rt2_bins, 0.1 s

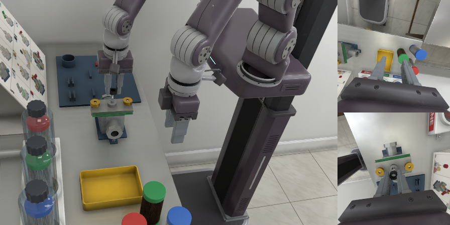R 451 69 1005, 1 0 -100, 100 0 1, 22. L 357 367 1112, 0 0 -100, -2 100 0, 43. Base. Camera 607 945 1698, -28 -71 -65, -96 25 14

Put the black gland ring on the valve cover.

0 128 128 127 128 128 128 254 128 128 128 128 128 128 138 128 128 128
